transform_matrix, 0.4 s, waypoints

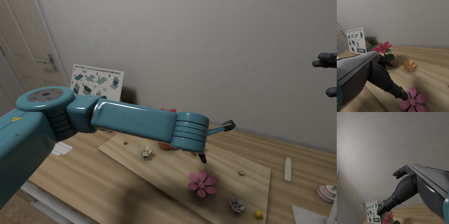R 502 -211 457, 26 97 -3, 94 -24 23, 96, tips 15 -12 123, 21 106 124, 4 106 125. L 527 18 187, 23 -32 -92, -80 -60 1, 62, tips 15 7 125, 15 -96 126, 6 -44 74. Base. Camera 167 20 551, 82 19 -54, 22 -97 0
right matrix: -0.218 0.941 0.258 0.502 0.086 -0.244 0.966 -0.211 0.972 0.233 -0.027 0.457; gripper: 0.096; thumb: 0.015 -0.012 0.123; index: 0.021 0.106 0.124; middle: 0.004 0.106 0.125
left matrix: 0.552 -0.801 0.231 0.527 -0.733 -0.599 -0.324 0.018 0.398 0.010 -0.917 0.187; gripper: 0.062; thumb: 0.015 0.007 0.125; index: 0.015 -0.096 0.126; middle: 0.006 -0.044 0.074
base: 0.000 0.000 0.000

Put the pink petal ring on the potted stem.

right matrix: -0.218 0.941 0.258 0.502 0.086 -0.245 0.966 -0.211 0.972 0.232 -0.027 0.457
left matrix: 0.444 -0.868 0.223 0.494 -0.774 -0.497 -0.392 -0.017 0.451 0.001 -0.893 0.077; thumb: 0.015 0.008 0.124; index: 0.015 -0.101 0.125
